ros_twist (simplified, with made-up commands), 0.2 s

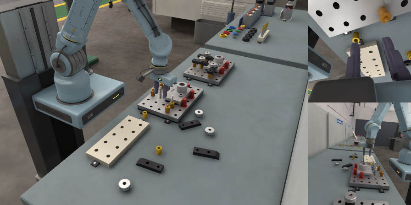R 422 117 114, -2 -7 -100, 99 -14 -1, 33. Base. Camera 871 -672 667, -42 72 -56, 86 51 0

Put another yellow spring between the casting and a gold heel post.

twist: {linear: {x: -0.129, y: -0.130, z: -0.113}, angular: {x: -0.24, y: 0.02, z: -0.81}}
gripper: {position: 0.033}
cmd_vel: {linear: {x: 0.000, y: 0.000}, angular: {z: 0.00}}
